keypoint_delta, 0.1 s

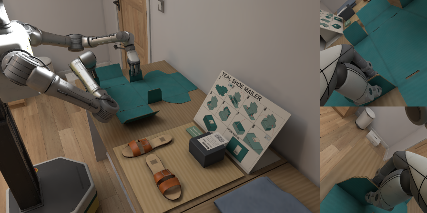R -415 789 1395, 18 98 9, -45 0 90, 0, tips 17 41 134, 23 54 135, 7 55 135, -12 54 132. L -180 796 1512, 0 100 0, -45 0 89, 0, tips 17 -41 134, 25 -54 135, 6 -55 134, -12 -54 132. Base. Camera 857, 0 57 82, 100 0 0

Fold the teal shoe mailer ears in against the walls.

R501500499501500496497500504t504532483i497480491m499490495r501492496 L500500500500499500500499500t504469485i496517492m500508496r500508496 B500500500
